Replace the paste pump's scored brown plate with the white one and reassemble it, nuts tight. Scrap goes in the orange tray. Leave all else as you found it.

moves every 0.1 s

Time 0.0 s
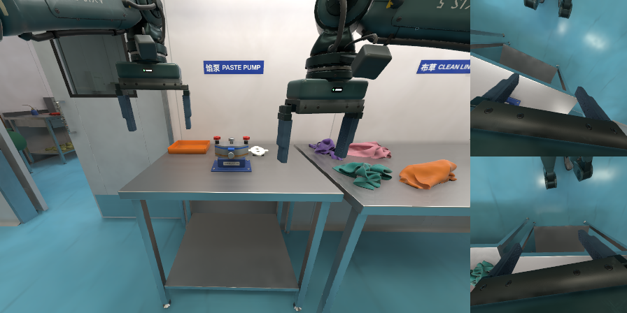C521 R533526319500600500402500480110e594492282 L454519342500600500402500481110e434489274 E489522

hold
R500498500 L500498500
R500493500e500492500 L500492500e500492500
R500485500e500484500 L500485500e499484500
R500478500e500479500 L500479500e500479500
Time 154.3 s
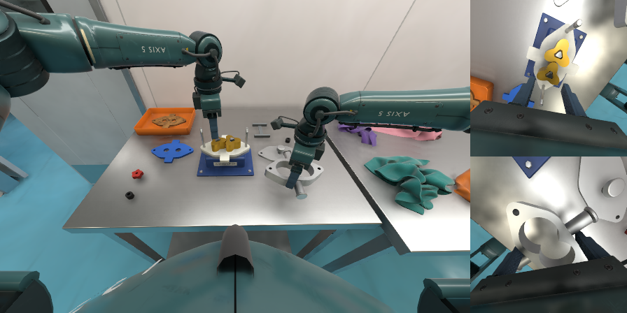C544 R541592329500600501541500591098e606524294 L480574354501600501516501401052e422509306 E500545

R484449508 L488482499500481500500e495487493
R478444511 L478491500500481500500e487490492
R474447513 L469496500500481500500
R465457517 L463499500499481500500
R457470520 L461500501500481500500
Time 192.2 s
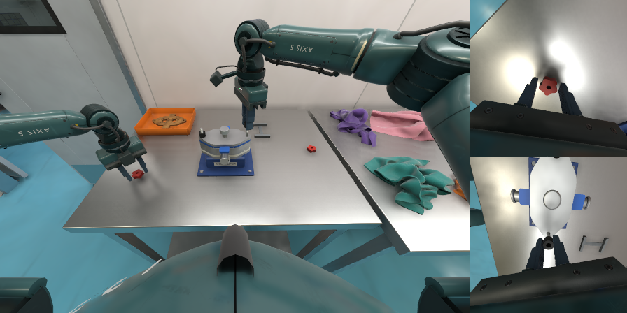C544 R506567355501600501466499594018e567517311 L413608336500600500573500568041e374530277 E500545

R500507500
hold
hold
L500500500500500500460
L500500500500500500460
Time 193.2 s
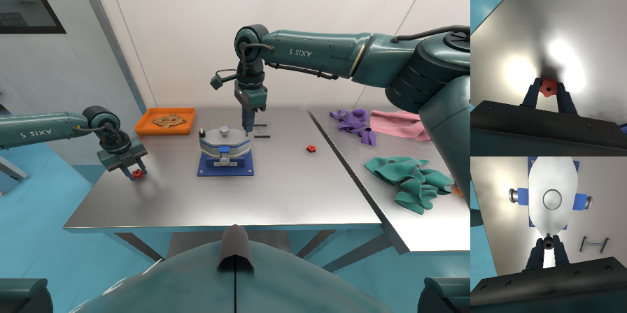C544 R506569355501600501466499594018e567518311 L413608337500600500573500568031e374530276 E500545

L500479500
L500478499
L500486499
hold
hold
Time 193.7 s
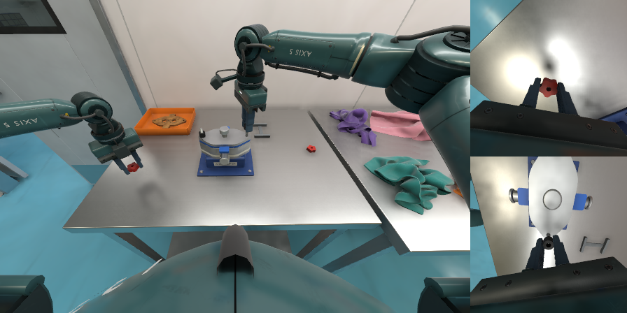C544 R506569355501600501466499594018e567518311 L413600336500600500573500568031e373528275 E500545

hold
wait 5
R500505500
R500509500500499500500
R500510500
R500507500
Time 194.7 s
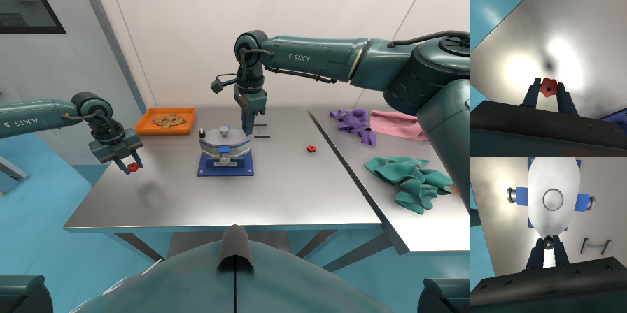C544 R506572355501600501465499594018e567519312 L413600336500600500573500568031e373528275 E500545

hold
hold
R501502501
R500500502
R499500501
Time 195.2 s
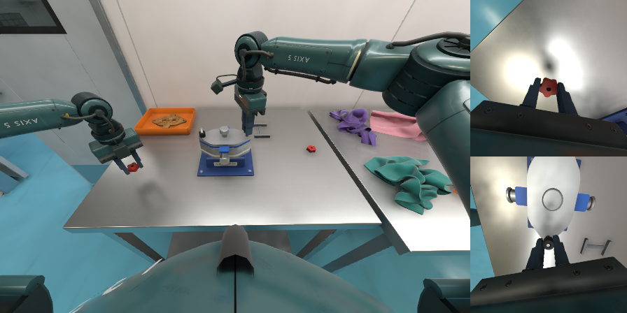C544 R506572356501600501466500594018e567519312 L413600336500600500573500568031e373528275 E500545

R498501499
R499501498
R501501497
R502501498
R502501500
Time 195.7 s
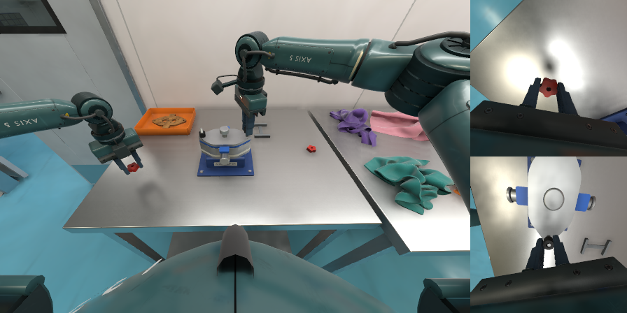C544 R506572355500600501465499594018e568519312 L413600336500600500573500568031e373528275 E500545

R501501502 L500500500
R500502502
R498501501
R498500499
R499500499
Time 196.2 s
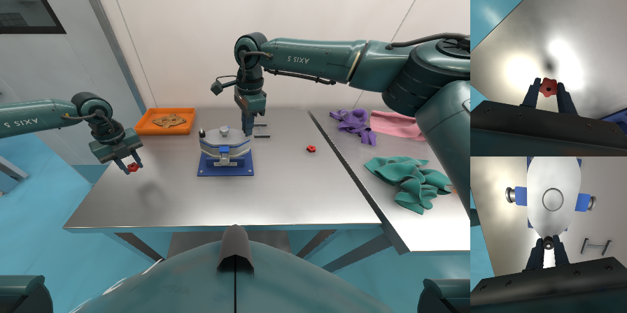C544 R506573355501600501466499594018e567520312 L413600337500600500573500568031e373528275 E500545

R500501499
hold
R500501500
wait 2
R500505500
R500509500500501500500
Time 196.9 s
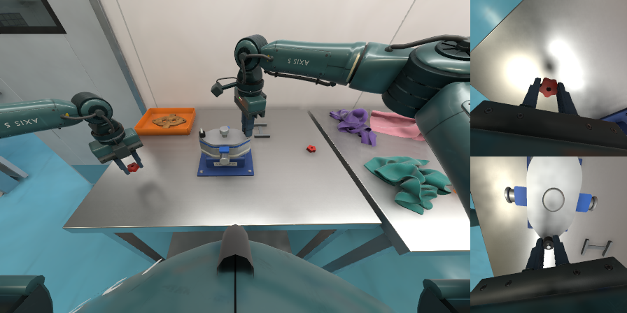C544 R506574355501600501466499594018e567520312 L413600337500600500573500568031e373528275 E500545

R500508500
R500505500500500500516
R500502500500500500500
R501500500
hold
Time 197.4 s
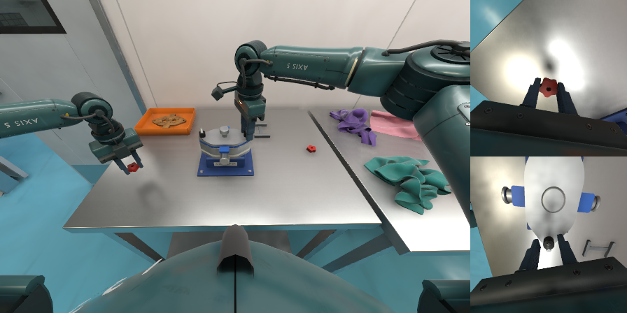C544 R506576355501600501466499594034e567521312 L413600337500600500573500568031e373528275 E500545

R500499500
hold
hold
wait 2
R500491500 L507494502
R501482500500499500508e499488497 L516488503500501500500
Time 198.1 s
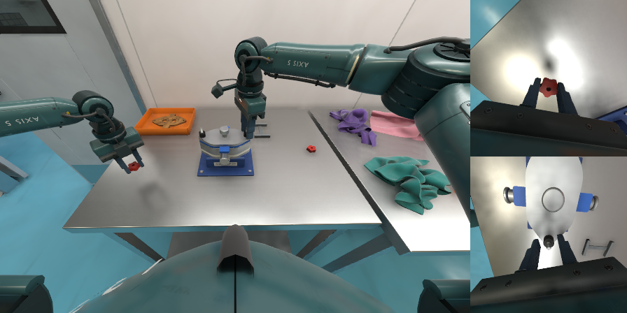C544 R506573355501600501466499594035e567521312 L415598337500600500573500568031e374528275 E500545

R505476501500494500500 L528479505e513486516
R512477503500490500500 L536473507500502500500
R526486506500489500500 L541469509
R538497510500489500500 L542469509500501500500
R545507511500488500500 L542468509500502500500
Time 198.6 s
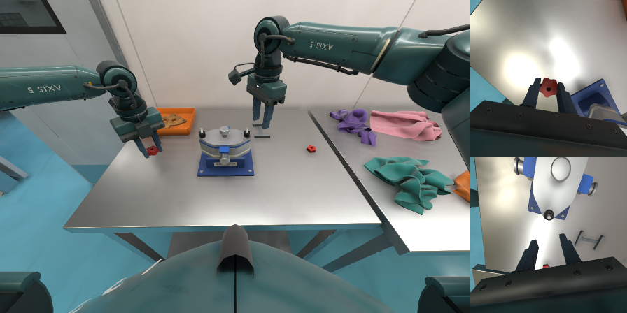C544 R519566358500600501450499586042e574517310 L435583341500600500575500566031e383520286 E500545

R547516511499488500500 L542468509
R548522511500489500500 L542469508500501500500
R547524511500489500500 L542471508500502500500
R547524511500488499500 L544476509e535484519
R546525511500488499500 L544483509500502500500e536487518
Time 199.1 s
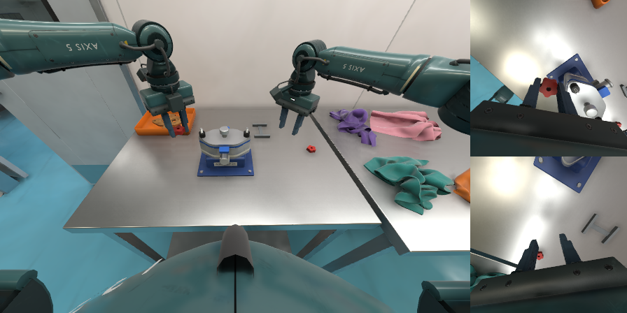C544 R541577364500600501433500575042e589524306 L456569346500600500577500564031e399511297 E500545

R546525511500489500500 L537493508e531493515
R546524511500489500500 L527500506
R546524511500488500500 L515502503500501499500
R544524510500488500500 L507501501
R535523508500488499500
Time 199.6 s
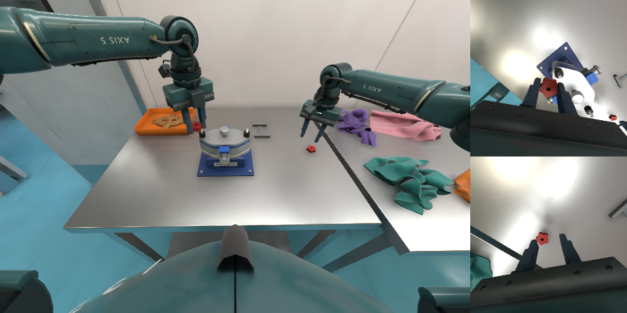C544 R568591371500600500418500557042e597532302 L469568348500600500578500563031e409510302 E500545

R525522505500489499500
R512515503500491500500
R505508501500494500500
R500503500
R500501500500499500500
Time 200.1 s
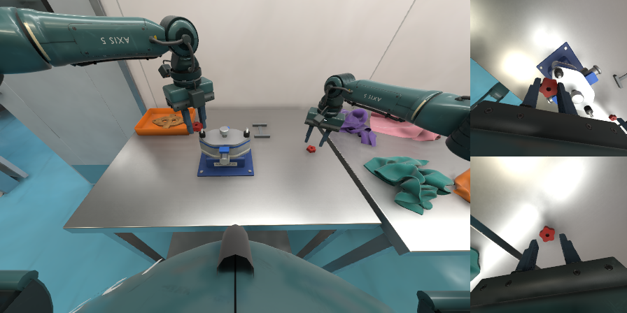C544 R573597372500600500412500547042e598535301 L469568348500600500578500563031e409510302 E500545

hold
hold
R500512498500499500500 L501501507
R500524497 L503501513500501500500
R501525498500499500500 L504501514
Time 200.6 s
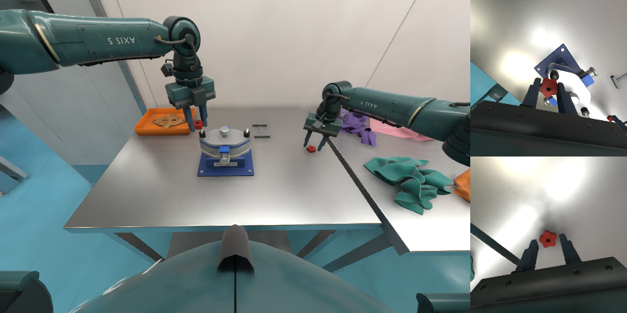C544 R573603371500600500411500545042e599538301 L469568352500600500579500562031e411510303 E500545

R500517499 L503501512
R499508500 L501503507
L501505502
R500500500 L500507500
L500509500
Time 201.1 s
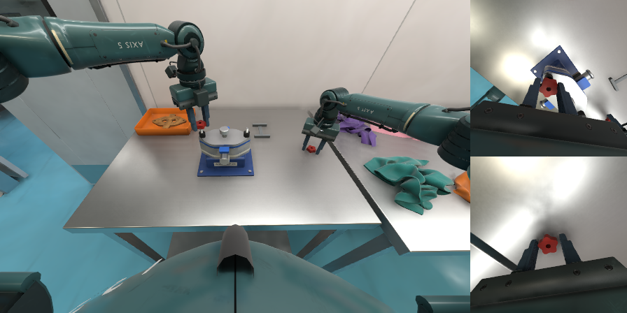C544 R573607371500600500411500545042e598540302 L470571354500600500579500562031e414512305 E500545

hold
L500503500
hold
R500500500500500500460
R500500500500500500460
R500500500500500500461
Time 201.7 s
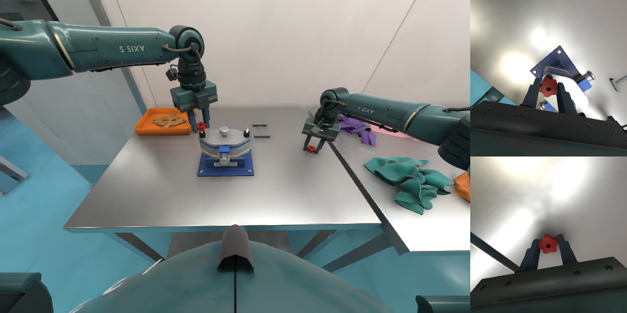C544 R573607371500600500411500545032e598540301 L470572354500600500579500562031e414513305 E500545

hold
hold
hold
R500496500
R500489500
R500482501
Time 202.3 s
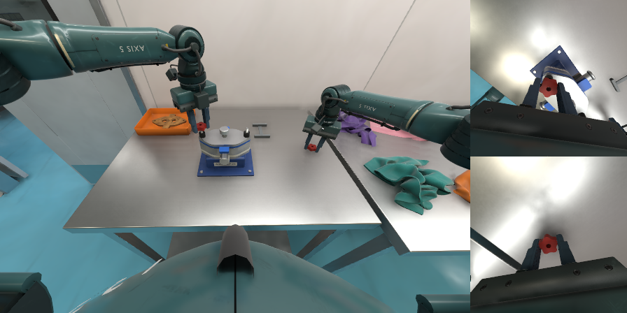C544 R573603371500600501411500545031e599539301 L470572354500600500579500562031e413513305 E500545

R500478500
R500482500
R500491500
hold
hold
hold
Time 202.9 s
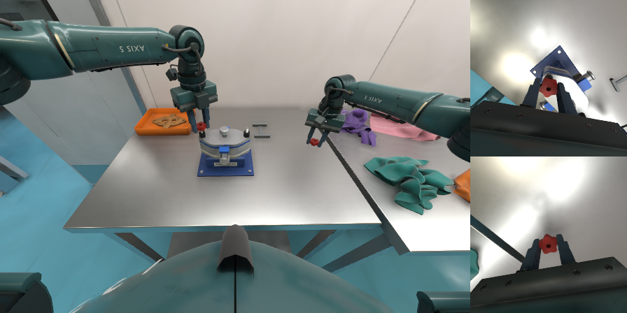C544 R573598371500600500411500545031e599536301 L470572354500600500579500562031e414513305 E500545

L500502500
L500505500500503500500
L500504500500522500500
L500501501501542500500
L500501501500552500500
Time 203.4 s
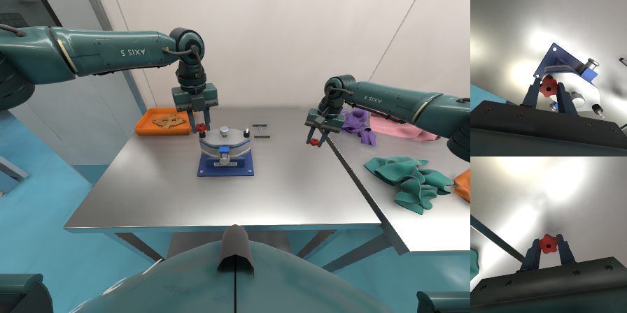C544 R573598371500600500411500545031e599536301 L470573354500600500597500525031e413514305 E500545

L500501501500554500500
L500501501500554500500
L500501501500554500500e499504501
L500501501500553500500
L500501501500553500500
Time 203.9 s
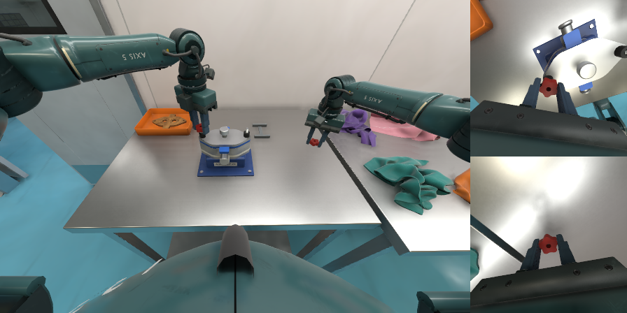C544 R573598371500600500411500545031e599536301 L470573354500600500574500433031e412518306 E500545

L500502501500554500500
L500502501500554500500
L500502501500554500500
L501502501500554500500
L501502500499554500500e501503501
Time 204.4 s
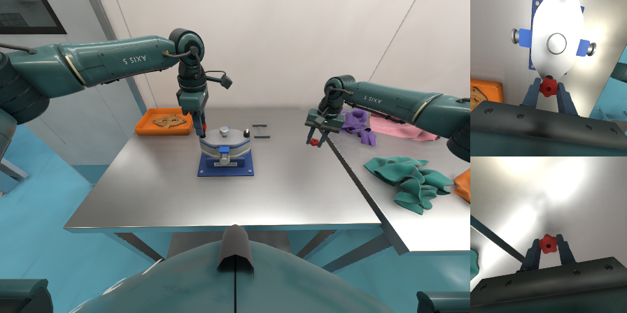C544 R573598371500600500411500545031e599536301 L470573355500600501484501401031e412521307 E500545

L501502500499554500500
L501502500499554500500
L500502500499555500500
L500502500499554500500
L500502500499553500500
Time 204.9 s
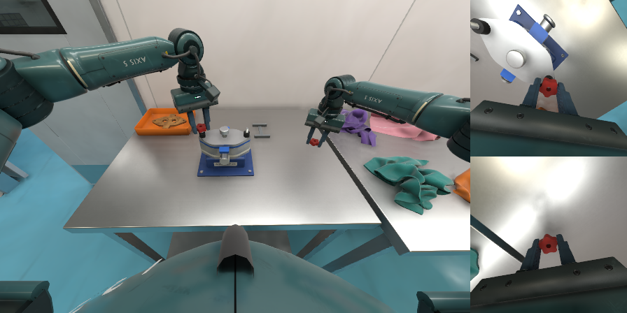C544 R573598371500600500411500545031e599536301 L470573355501600500408501460031e411523307 E500545

L500502500499554500500
L500502500499554500500e502500501
L500502500499553500500
L500502500499551501500
L500502500499532501500
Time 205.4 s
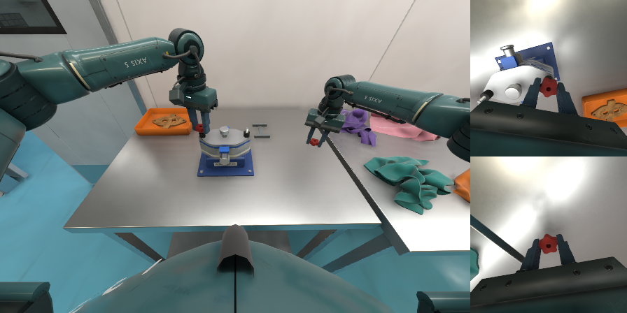C544 R573598371500600500411500545031e599536301 L470573354501600500414501550031e411525308 E500545

hold
L500502500500502500500
hold
hold
L500500500500499501511
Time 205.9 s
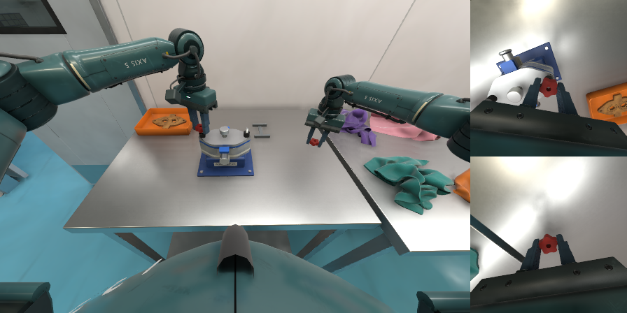C544 R573598371500600500411500545031e599536301 L470573354501600500416501554031e411525308 E500545

L500499500500496501500
L500498500500478500500
L500498499500458500500
L500499500500447500500
L501500500500446500500
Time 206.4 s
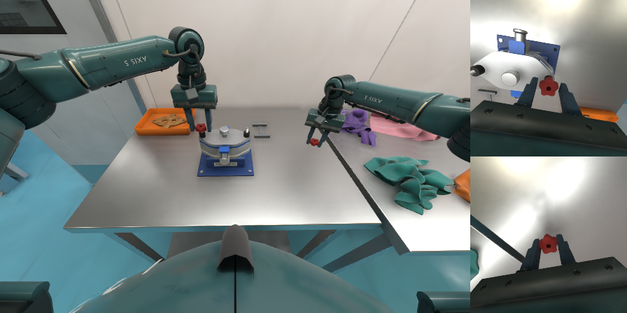C544 R573598371500600500411500545031e599536301 L470572354501600500400501495042e412524308 E500545

L500500500500446500500
L500500500500446500500
L500500500500446500500e500492498
Re500496499 L500500501500446500500
L500500501501446500500
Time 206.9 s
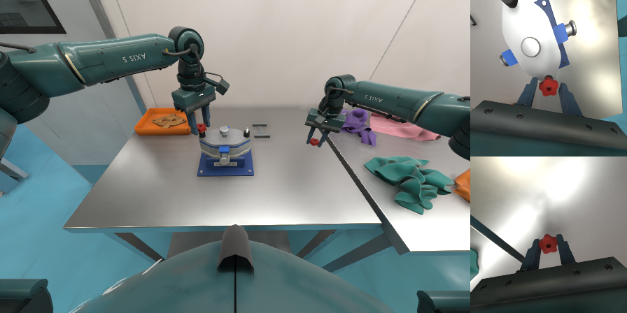C544 R573597371500600501411500545031e599535301 L470572355501600500450500413042e412521307 E500545

L500500500501446500500
L500500500500447500500
L500500500500446500500
L500500500500446500500
L500500500500446500500
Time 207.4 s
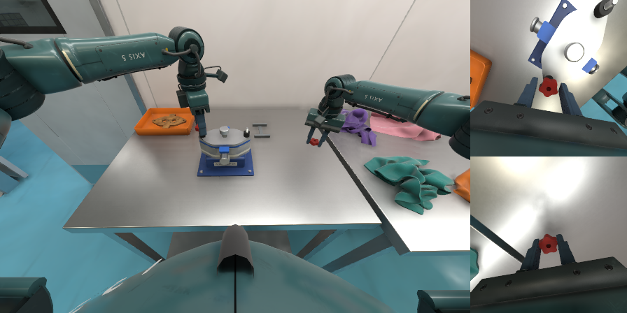C544 R573597371500600500411500545031e599535301 L470572355500600500545500411042e412519306 E500545

L500500500500446500500
L500500500500446500500e501492498
L500500500500447500500
L500500500500446500500
L500500500500446500500
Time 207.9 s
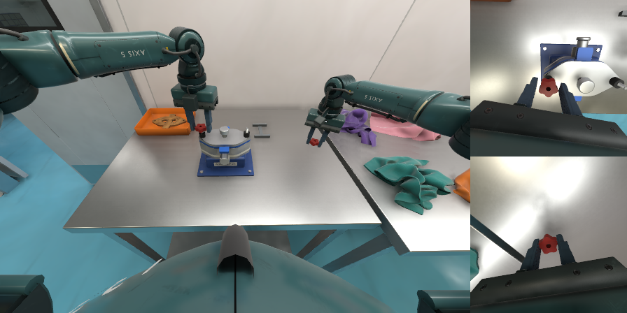C544 R573598371500600500411500545031e599535301 L470573355500600500600500491042e413516306 E500545

L499500500500447501500
L500500499500446501500
L500500500500449500460e503491498
L500500500500468500460
L500500500500492500464
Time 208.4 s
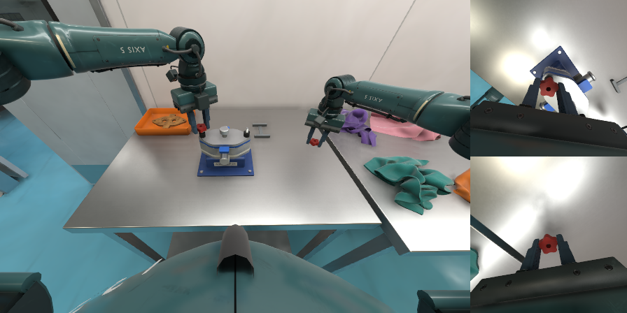C544 R573598371500600500411500545031e599535301 L470573355500600500578500562032e414513305 E500545

L500501500500521500500
L500501500500543500500
L500501500500553500500
L500501500500554500500
L500501500500553500500
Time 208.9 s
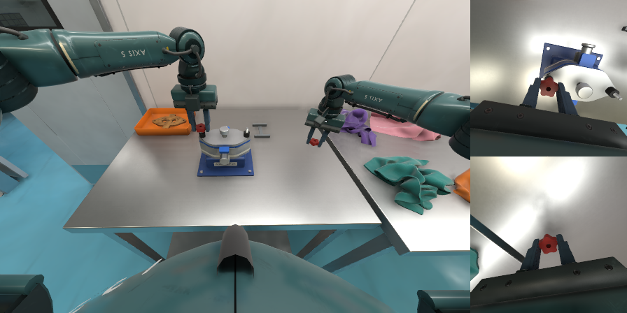C544 R573598371500600500411500545031e599535301 L470573355500600500599500487031e413516306 E500545

L500501500500554500500
L500501500500554500500
L500501500499554500500e500504501
L500501500499554500500
L500501500500554500500
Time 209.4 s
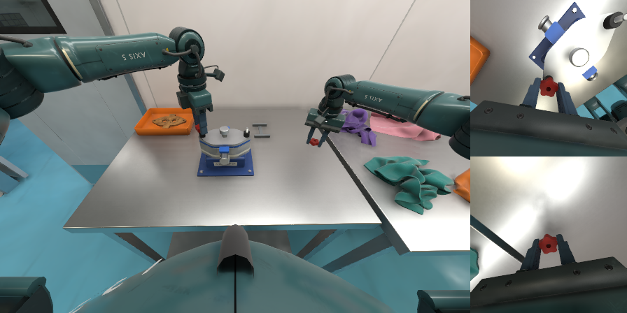C544 R573597371500600500411500545031e599535301 L470573355500600501543501410031e412518306 E500545

L500501500500554500500
L500501500499554500500
L500501500499554500500
L500501500499554500500
L500501500499554500500e501502501
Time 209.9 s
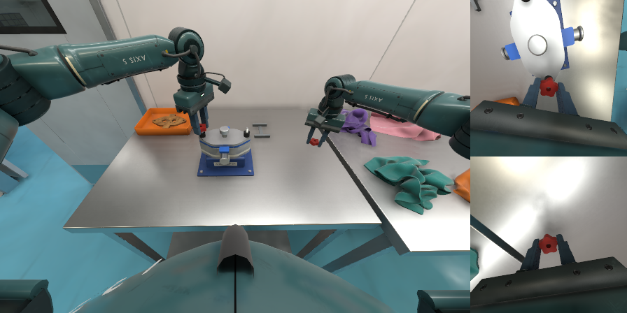C544 R573597371500600500411500545031e599535301 L470573354501600501447501415031e411522307 E500545

L500501500499554500500
L500501500499554500500
L500501500499554500500
L500501500500554500500
L500501500500554500500
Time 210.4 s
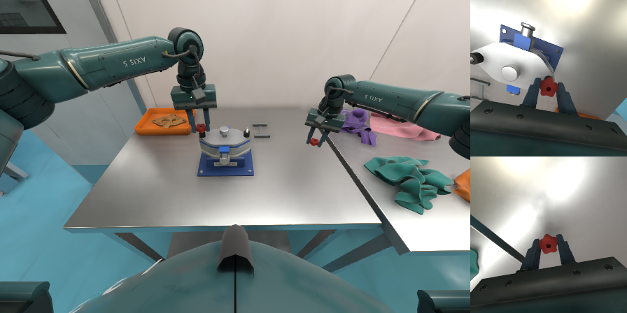C544 R573597371500600500411500545031e599535301 L470573354501600500400501498031e411524307 E500545

L500501501500555501500
L500501501500551500500e501502501
L500501500500531500500
L500501500500512501500
hold
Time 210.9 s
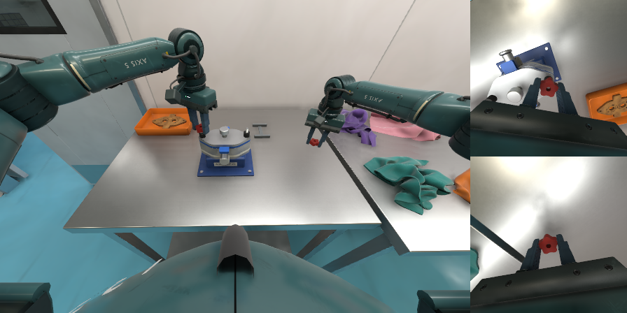C544 R573598371500600500411500545031e599535301 L470573354501600500416501554031e411525308 E500545

hold
L500500500500500500511
L500500500500496500500
L501500500500477501500
L501499500500457501500
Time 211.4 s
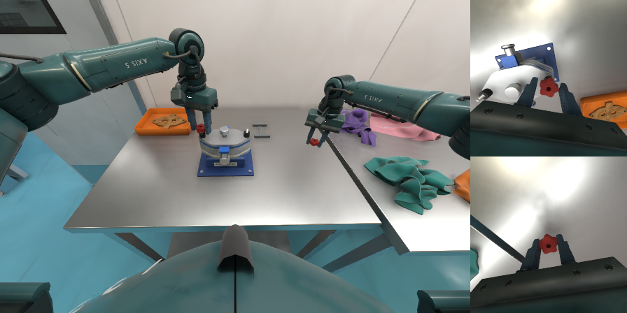C544 R573598371500600500411500545031e599535301 L470573354500600499406500534042e412525308 E500545

L500499500500448500500
L500500501500446500500e499494498
L500500501500445500500
L500500500501446500500
L500500500501446500500
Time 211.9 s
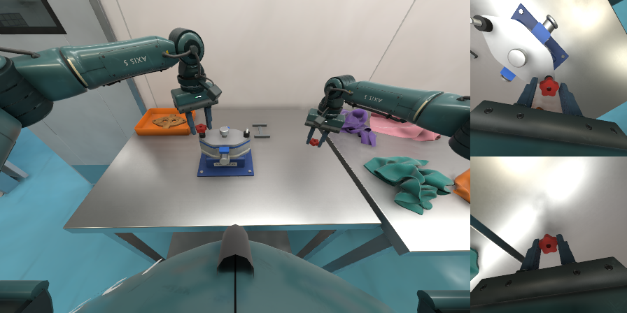C544 R573598371500600500411500545031e599535301 L470573354501600500421501439042e411523307 E500545

L500500500500446500500
L500500500500446500500
L500500500500446500500e501494499
L500500500500446500500
L500500501500446500500
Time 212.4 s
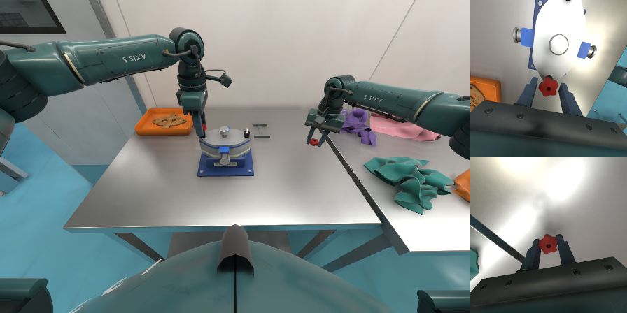C544 R573598371500600500411500545031e599535301 L470573354501600500509500400042e412520307 E500545

L500500501500445500500
L500500500500445500500
L500499500500446500500e501492498
L500500500500447500500
L499500500501446501500
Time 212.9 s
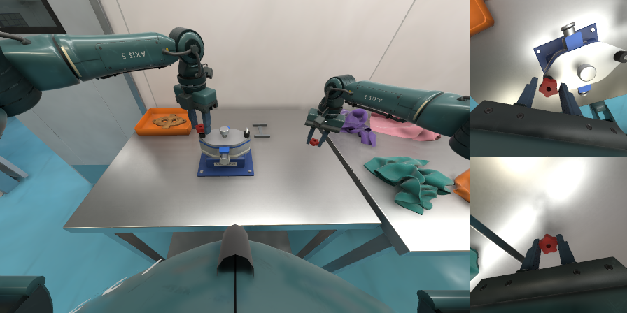C544 R573598371500600500411500545031e599535301 L470573355500600500589500454042e412517306 E500545

L500500499500445501500
L500499499500445500500
L500500500500446500500
L500500500500446500500e503491498
L500500500500450500460
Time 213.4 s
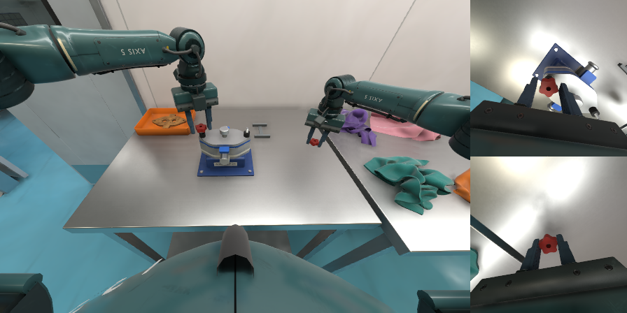C544 R573598371500600500411500545031e599535301 L470573354500600500586500550042e413514305 E500545

L500501500501467500460
L500501500500492500460
L500501500500521500500
L500501500500543500500
L500501500500553500500
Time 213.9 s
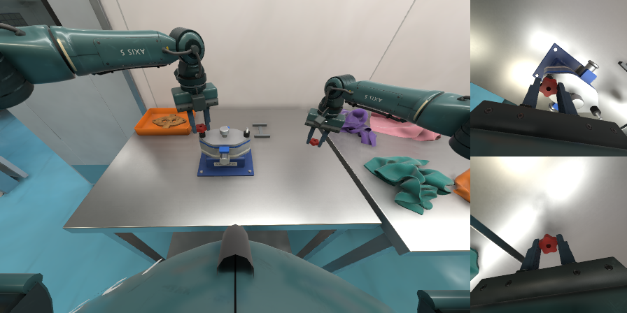C544 R573597371500600500411500545031e599535301 L470573354500600500595500530031e413514305 E500545

L500501501500554500500
L500501501500555500500
L500501501500554500500
L500501501500554500500e500503501
L500501501500554500500
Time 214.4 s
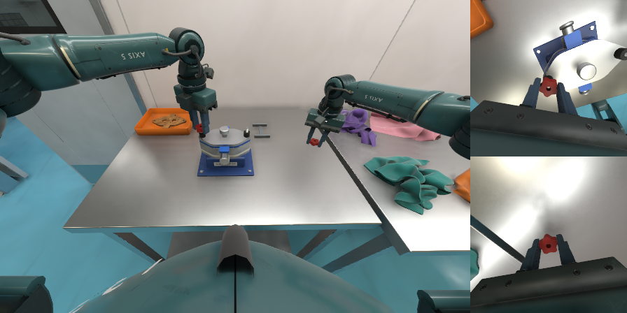C544 R573597371500600500411500545031e599535301 L470573355500600501582500443031e412518306 E500545

L500501501500554500500
L500501501500554500500
L500501500500555500500
L500501500500554500500
L500501500499555500500
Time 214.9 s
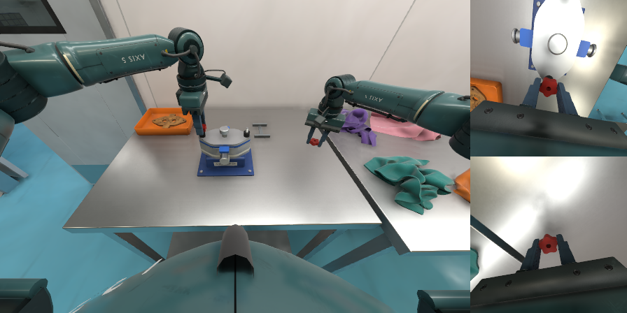C544 R573597371500600500411500545031e599535301 L470573354501600501486501401031e411521307 E500545

L500501500499554500500
L500501500500554500500e500503501
L500501500500555500500
L500501500500554500500
L500501500500555500500
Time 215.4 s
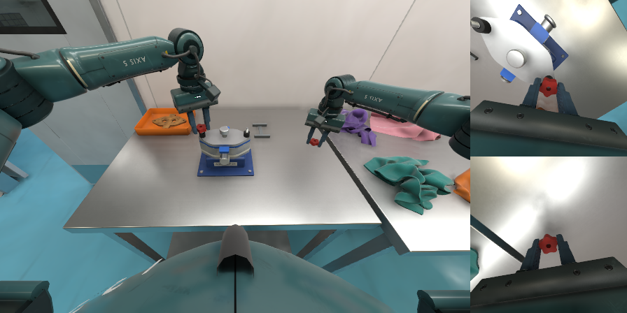C544 R573597371500600500411500545031e599535301 L470573354501600500414501450031e411523307 E500545

L500501500500555500500
L500501500500554500500
L500501500500554500500e501501501
L500501500500551500500
L500501500500532500500
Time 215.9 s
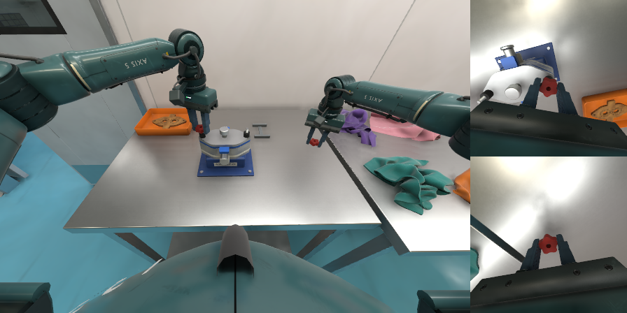C544 R573598371500600500411500545031e599535301 L470573354501600500414501550031e411525308 E500545

L500501500500512500500
hold
hold
L500500500500499500511
L500500500500496500500
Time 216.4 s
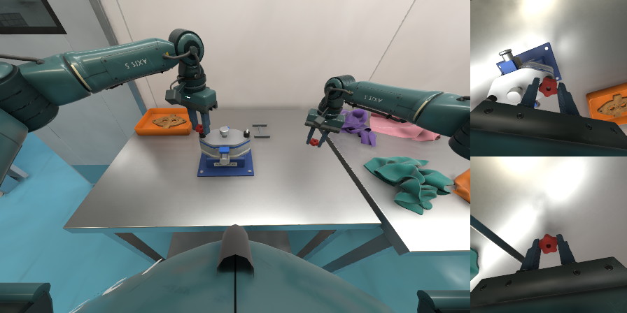C544 R573598371500600500411500545031e599535301 L470573354501600500416501554040e411525308 E500545

L500500500500478500500
L500499500500457500500
L500499500500448500500
L500500500500446500500
L500500500500446500500e501493499
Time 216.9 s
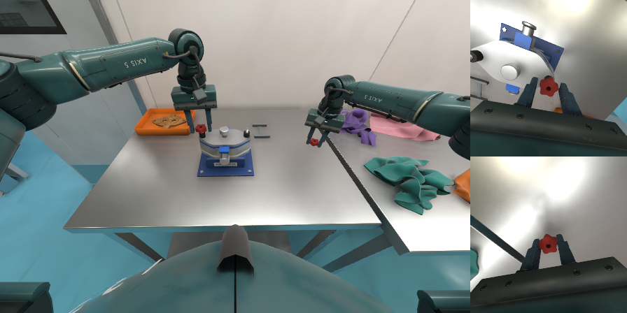C544 R573598371500600500411500545031e599535301 L470573354501600500403501475042e411525307 E500545

L500500500500446500500
L501499500500446500500
L500500500500446500500
L500500501500446500500
L500500501500446500500
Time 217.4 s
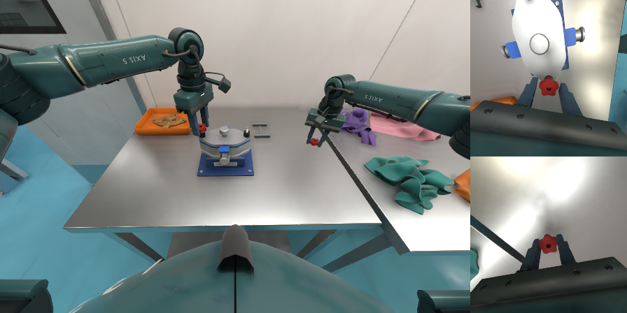C544 R573597371500600500411500545031e599535301 L470573355501600500468500405042e411522307 E500545

L500500500500446500500
L500500500500446500500e502491499
L500500500500445501500
L500500500500445501500
L500500500500447500500
